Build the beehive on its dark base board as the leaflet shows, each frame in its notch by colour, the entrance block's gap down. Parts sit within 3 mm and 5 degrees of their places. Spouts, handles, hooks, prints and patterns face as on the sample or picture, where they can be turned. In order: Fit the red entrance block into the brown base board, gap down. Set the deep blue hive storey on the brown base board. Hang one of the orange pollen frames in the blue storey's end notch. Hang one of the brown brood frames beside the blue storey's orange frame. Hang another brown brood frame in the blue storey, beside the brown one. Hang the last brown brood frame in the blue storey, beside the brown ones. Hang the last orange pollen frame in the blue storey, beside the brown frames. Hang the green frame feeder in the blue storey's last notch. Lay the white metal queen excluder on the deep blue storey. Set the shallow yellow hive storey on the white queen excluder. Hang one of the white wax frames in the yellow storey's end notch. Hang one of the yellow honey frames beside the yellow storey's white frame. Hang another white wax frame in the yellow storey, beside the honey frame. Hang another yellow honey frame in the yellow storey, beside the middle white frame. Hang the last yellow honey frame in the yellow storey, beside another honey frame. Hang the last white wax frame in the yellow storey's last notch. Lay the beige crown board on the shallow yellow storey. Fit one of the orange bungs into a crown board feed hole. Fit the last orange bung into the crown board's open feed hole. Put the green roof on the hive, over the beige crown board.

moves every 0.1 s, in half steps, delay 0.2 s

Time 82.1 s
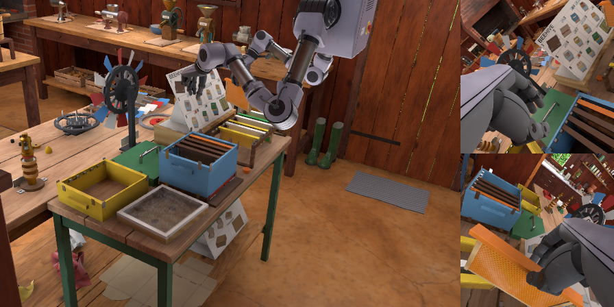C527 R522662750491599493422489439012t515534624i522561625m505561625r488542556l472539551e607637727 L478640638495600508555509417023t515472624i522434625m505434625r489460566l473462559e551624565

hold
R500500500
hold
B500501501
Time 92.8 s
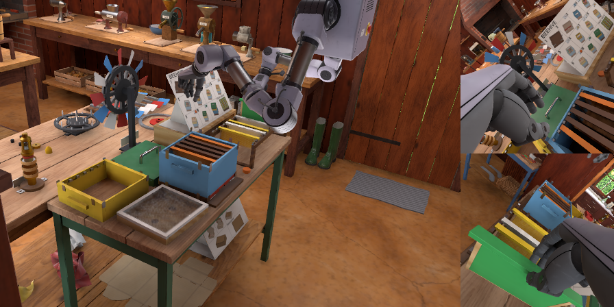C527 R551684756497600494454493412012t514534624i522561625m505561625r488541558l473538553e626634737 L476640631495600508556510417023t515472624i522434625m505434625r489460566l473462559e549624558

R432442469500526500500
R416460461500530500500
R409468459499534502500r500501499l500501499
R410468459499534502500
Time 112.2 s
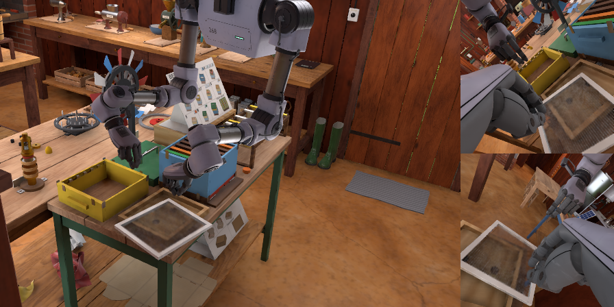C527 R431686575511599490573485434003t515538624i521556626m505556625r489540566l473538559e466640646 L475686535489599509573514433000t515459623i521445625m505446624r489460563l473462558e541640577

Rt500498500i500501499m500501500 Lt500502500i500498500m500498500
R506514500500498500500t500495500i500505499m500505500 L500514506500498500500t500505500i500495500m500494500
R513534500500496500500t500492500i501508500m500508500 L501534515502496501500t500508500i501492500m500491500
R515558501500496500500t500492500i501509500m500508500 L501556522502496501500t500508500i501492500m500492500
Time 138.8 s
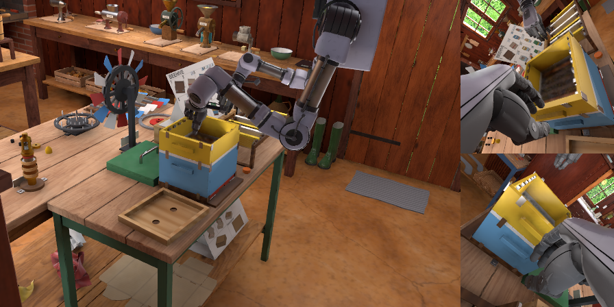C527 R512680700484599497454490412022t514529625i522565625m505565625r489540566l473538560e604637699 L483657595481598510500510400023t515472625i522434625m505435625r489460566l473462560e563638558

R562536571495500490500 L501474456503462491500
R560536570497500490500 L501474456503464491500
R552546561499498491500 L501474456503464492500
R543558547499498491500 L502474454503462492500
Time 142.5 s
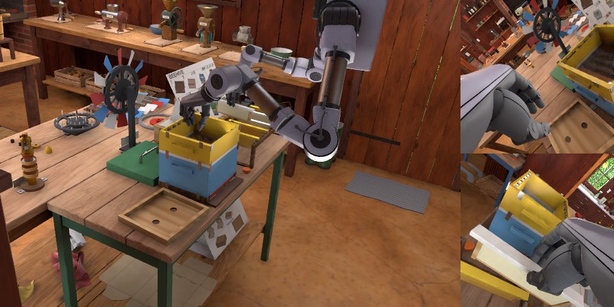C527 R516674714497600494446493416012t514535624i522562625m505561625r488542556l472539552e607629717 L484640566493600506575510434023t515472625i522434625m505435625r489460566l473462560e573624513

R424452456500512500500
R426452457500512500500
R428454457499510502500
R432456459501510503500
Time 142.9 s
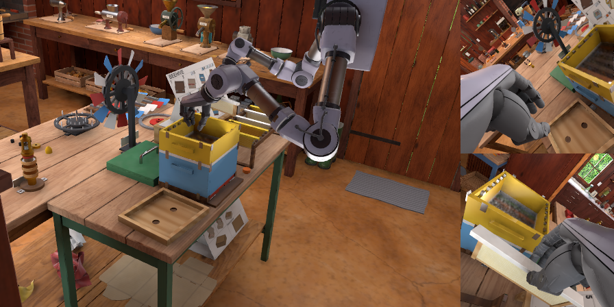C527 R500664704496600494439493421012t514535624i522562625m505561625r488542556l472540551e591633705 L484640566493600506575510434023t515472625i522434625m505435625r489460566l473462560e573624513

R446464466502508501500
R464476476500506500500
R483488489
R495496496
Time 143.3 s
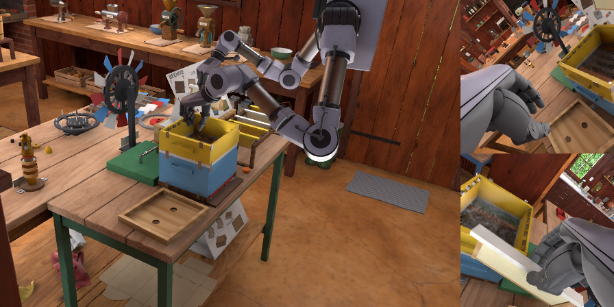C527 R486655696495600495434493426012t514535624i522562625m505561625r488542556l472540551e576632693 L484640566493600506575510434023t515472625i522434625m505435625r489460566l473462560e573624513

hold
hold
B497500505
B487498518
B474495535
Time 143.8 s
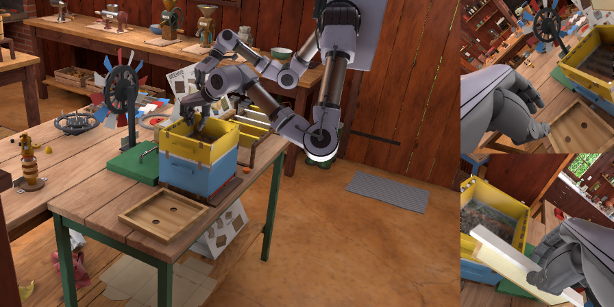C527 R485654695495600494433493426012t514535624i522562625m505561625r488542556l472540551e573632692 L484640566493600507575510434023t515472625i522434625m505435625r489460566l473462560e573624513

B463492551
B458491558
B458492558
B462493553
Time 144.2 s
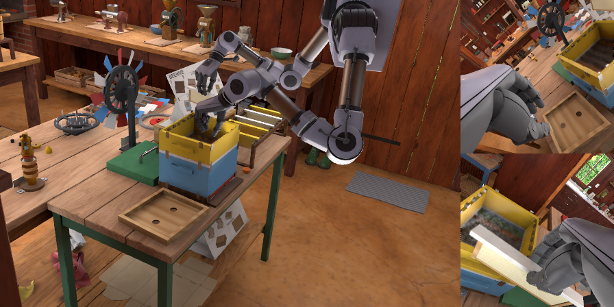C527 R488654683496600494441493420012t514535624i522562625m505561625r488542556l472540551e576632688 L500640554492600506581510442023t515472625i522434625m505435625r489460566l473462560e593624510

B473494539
B486497521
hold
hold
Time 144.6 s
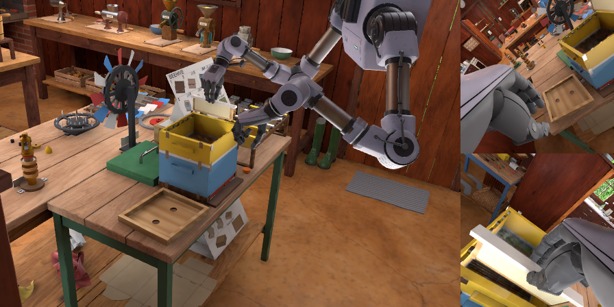C527 R496655664497600494454493412012t514535624i522562625m505561625r488542556l472540551e582632683 L527640539491600505589510455023t515472625i522434625m505435625r489460566l473462560e626624510

hold
hold
hold
R499518502500498500500
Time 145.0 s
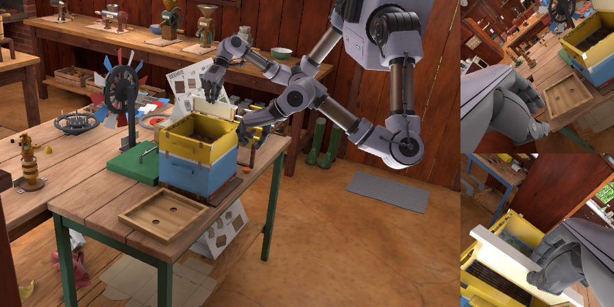C527 R496654663497600493455493411012t514535624i522562625m505561625r488542556l472540551e582632682 L528640538491600505589510456023t515472625i522434625m505435625r489460566l473462560e628624510

R500540506497496501500
R501558504
R501566503
R501558498t505529487i499484494m500484492r500501500l500501499
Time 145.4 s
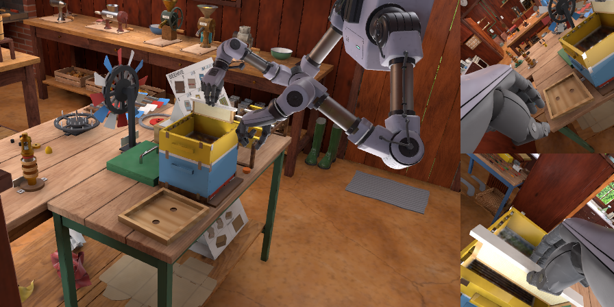C527 R496658663496600493456492411012t514535624i522562625m505561625r488542556l472540551e583632683 L528640538491600504589510456023t515472625i522434625m505435625r489460566l473462560e628624510

R500544500
R500530500
R500520500t503523492i499488496m500488495
Rt501508498i500496499m500496499
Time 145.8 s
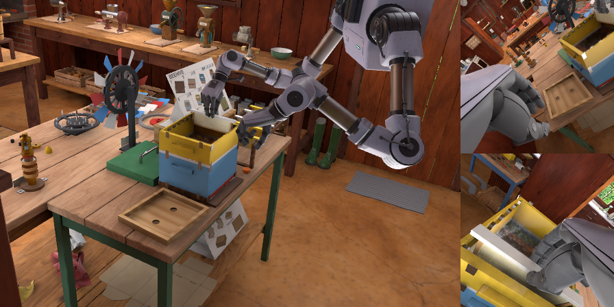C527 R496671664496600492456491410012t515534624i522562625m505561625r488543556l472540551e585633683 L529640538491600504589510456023t515472625i522434625m505435625r489460566l473462560e628624510

Rt499500500i500501500m500501500
R500498500t500500499
Rt500500499i500501500m500501500
Rt500499500
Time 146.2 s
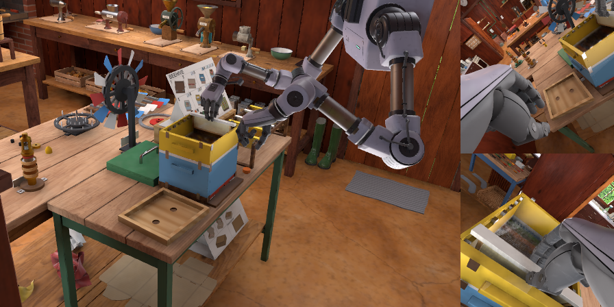C527 R496673664496600492456491411014t515533625i522563625m505562626r488543556l472540550e585633682 L529640538491600504589510456023t515472625i522434625m505435625r489460566l473462560e628624510

Rt500498500i500502500m500502500
Rm500502499
hold
Rt500498500i500499500m500499500
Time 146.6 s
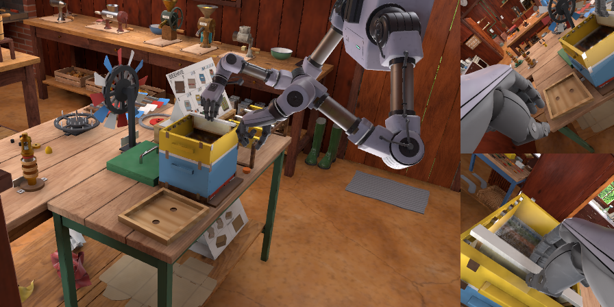C527 R496673664496600492456491411017t515532624i522564625m505564626r488543556l472540550e585633682 L529640538491600504589510456023t515472625i522434625m505435625r489460566l473462560e628624510

Ri500498500
R501490503t500498500m500500501
R504470506t500498500m500501500
R515466522t500498500i500501500r500498504l500498503
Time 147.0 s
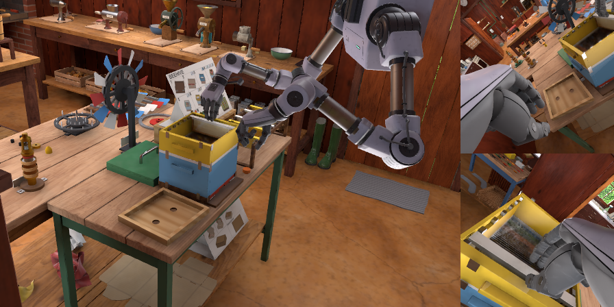C527 R496673664496600492456491411019t515530624i522564625m505564625r488543556l472540550e585633682 L529640538491600504589510456023t515472625i522434625m505435625r489460566l473462560e628624510

R535488551t500499500r500499505l500499504
R548512573r500499505l500499504
R553526578498502499500r500499505l500499505
R554532581r500499505l500499504
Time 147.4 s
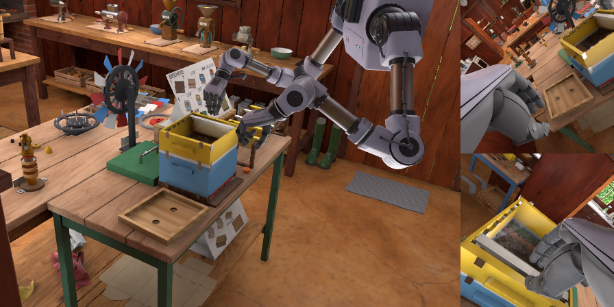C527 R500668669496600493456492411021t515528624i522564625m505565625r488541559l473539553e589634689 L528640538491600505589510456023t515472625i522434625m505435625r489460566l473462560e628624510

R554532581l500499504
R553532578497500501500
R551532578
R551540576
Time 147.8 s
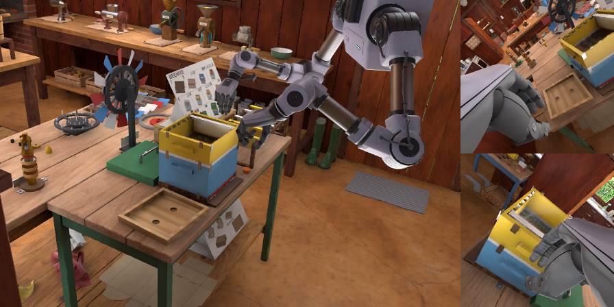C527 R512675687496600492455491411022t515528624i522565625m505565625r489541565l473538558e602631708 L529640538491600505589510456023t515472625i522434625m505435625r489460566l473462560e628624510

R546552567500502500500
R539568557
R526578539
R513576522499500502500
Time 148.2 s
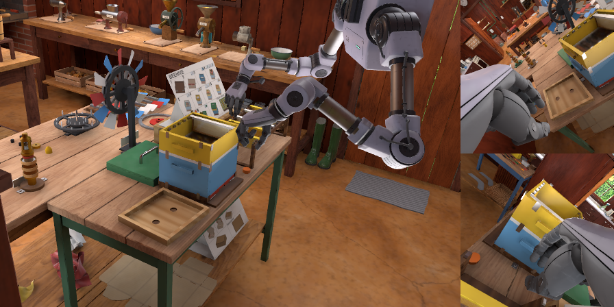C527 R522684703496599491455490411022t515528624i522565625m505565625r489541566l473538559e612625723 L528640538491600505589510456023t515472625i522434625m505435625r489460566l473462560e628624510

R506562508
R501540503
hold
R500502500
